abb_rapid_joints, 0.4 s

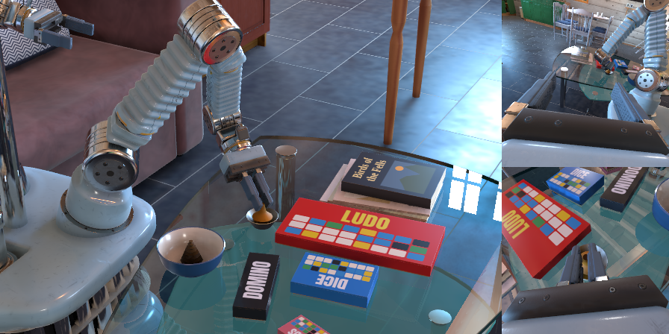R joints 58 15 36 143 100 -84 168, 208 -479 55, -46 -67 -58, -82 57 0, 14. L joints 9 -4 -2 131 64 75 53, 368 95 288, 11 -98 -16, -99 -11 1, 94. Torso joints 184. Camera -1182 -1134 984, 79 39 -48, 44 -90 0
T_ROB_R: MoveAbsJ [57.7,15.0,35.7,142.9,99.6,-83.5,168.3], vmax, fine, tool0;
T_ROB_R: g_MoveTo 14.0;
T_ROB_L: MoveAbsJ [8.9,-3.7,-1.6,131.3,64.3,74.9,52.9], vmax, fine, tool0;
T_ROB_L: g_MoveTo 94.0;
Set_torso [184.0];

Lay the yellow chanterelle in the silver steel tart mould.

T_ROB_R: MoveAbsJ [57.2,17.4,34.8,143.0,98.1,-83.9,170.5], vmax, fine, tool0;
T_ROB_R: g_MoveTo 12.4;
